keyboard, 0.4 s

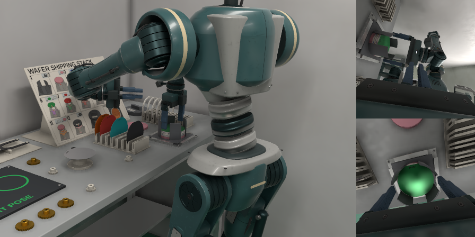R -3 467 1510, -4 100 4, 51 -2 86, 110. L -130 358 1497, 100 3 8, 3 -100 -2, 12. Base. Camera 533, 1 29 96, 100 -4 0

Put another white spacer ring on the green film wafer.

R> a3 r48 w34 i4 j7 L> a28 s22 i8 j13
